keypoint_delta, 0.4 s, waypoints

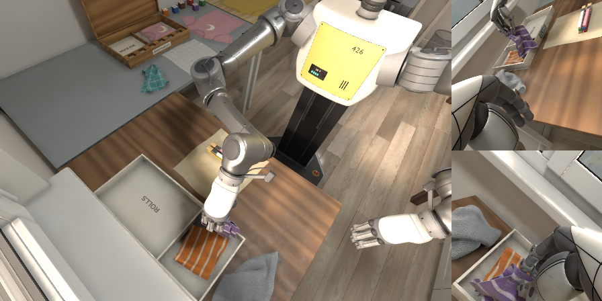R 26 637 193, 0 100 0, -49 0 -87, 0, tips 18 48 131, 26 64 135, 7 62 135, -11 57 132. L 443 640 158, 0 100 0, 100 0 10, 44, tips 14 -21 134, 25 -81 136, 6 -81 135, -11 -82 132. Base. Camera 774, 5 83 56, 100 -6 0

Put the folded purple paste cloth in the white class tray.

R454552428487500479486496480t501519491i496484494m499493497r500500500 L500500500505500500496500499t500500500i500500500m500500500r500500500 B500500500
